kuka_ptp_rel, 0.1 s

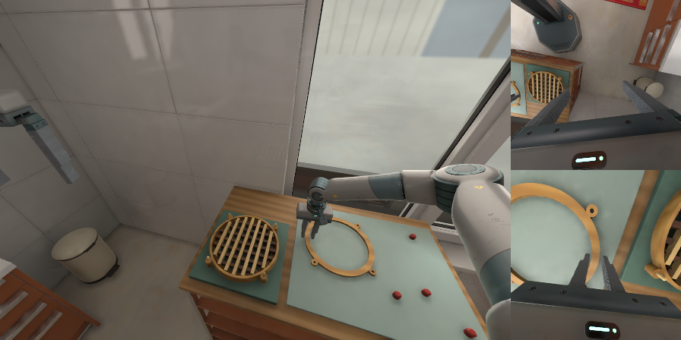R joints 83 40 -114 93 -98 62 -110, 609 -264 40, 0 0 -100, 24 97 0, 30. L joints 128 67 -99 109 113 -110 45, 474 426 499, 0 0 -100, 0 100 0, 128. Torso joints 799. Base. Camera 143 -5 739, 80 -6 -59, -7 -100 0

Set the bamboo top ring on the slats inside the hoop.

R: PTP_REL {A1 -0.46, A2 -0.07, A3 -0.07, A4 -0.30, A5 -0.29, A6 -0.36, A7 -0.05}
